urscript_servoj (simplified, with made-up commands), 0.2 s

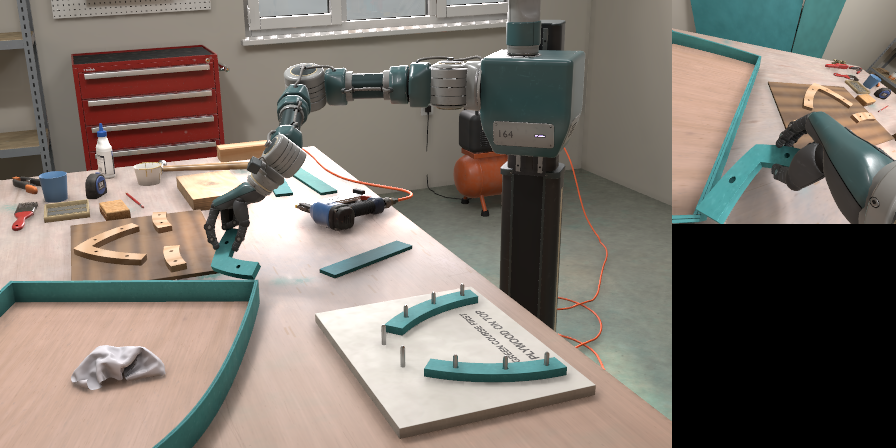R joints 93 75 -109 98 44 -75 124, 544 -500 94, 31 -1 -95, 11 -99 4, 27, tips 14 25 124, 24 64 125, 6 70 126, -10 42 56, -22 42 51. Torso joints 641. Base. Camera 1893 429 684, -85 -42 -32, -43 90 -4
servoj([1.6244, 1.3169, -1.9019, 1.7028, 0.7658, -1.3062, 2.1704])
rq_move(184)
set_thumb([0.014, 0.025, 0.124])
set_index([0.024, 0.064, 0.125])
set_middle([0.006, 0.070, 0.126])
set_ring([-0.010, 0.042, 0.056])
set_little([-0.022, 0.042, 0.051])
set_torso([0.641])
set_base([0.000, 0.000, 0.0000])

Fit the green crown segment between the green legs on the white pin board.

servoj([1.5968, 1.2048, -1.8721, 1.7209, 0.7767, -1.3942, 2.2608])
rq_move(223)
set_thumb([0.018, 0.049, 0.117])
set_index([0.022, 0.053, 0.122])
set_middle([0.006, 0.053, 0.119])
set_ring([-0.011, 0.042, 0.056])
set_little([-0.021, 0.041, 0.052])
set_base([0.000, 0.000, -0.0001])
